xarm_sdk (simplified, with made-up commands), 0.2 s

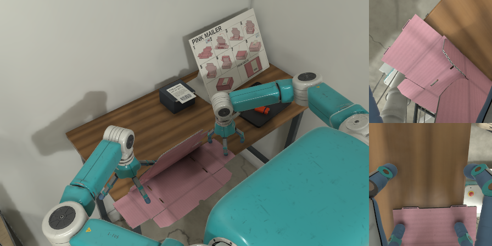R 477 -259 823, -1 -19 -98, -69 71 -13, 104, tips 0 -60 123, 59 0 123, 0 58 124, -62 0 123. L 491 168 911, -1 -6 -100, 100 -4 0, 126, tips 0 105 99, 104 0 100, 0 -104 100, -105 0 99. Base. Camera -144 467 1841, 55 -46 -70, -64 -77 -1
right.set_servo_cartesian([477.1, -259.2, 823.3, -172.3, -8.1, -137.1])
right.set_gripper_position(704)
right.move_thumb(0.0, -59.7, 123.3)
right.move_index(59.4, 0.0, 122.9)
right.move_middle(0.0, 58.1, 123.5)
right.move_ring(-61.7, 0.0, 122.7)
left.set_servo_cartesian([490.6, 168.1, 910.7, -179.7, 3.2, 87.7])
left.set_gripper_position(850)
left.move_thumb(0.0, 104.8, 99.1)
left.move_index(103.9, 0.0, 100.4)
left.move_middle(0.0, -103.9, 100.4)
left.move_ring(-104.8, 0.0, 99.1)
base.move(0.0, 0.0, 0.0)

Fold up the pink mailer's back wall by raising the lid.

right.set_servo_cartesian([475.6, -262.2, 809.4, -170.4, -9.5, -137.9])
right.set_gripper_position(709)
right.move_thumb(0.0, -58.8, 122.9)
right.move_index(59.7, 0.0, 122.9)
right.move_middle(0.0, 59.5, 124.1)
right.move_ring(-64.9, 0.0, 122.6)
left.set_servo_cartesian([463.0, 169.7, 892.9, -179.7, 0.1, 87.2])
left.move_thumb(0.0, 104.6, 99.3)
left.move_index(105.1, 0.0, 98.7)
left.move_middle(0.0, -106.1, 98.1)
left.move_ring(-108.3, 0.0, 93.9)
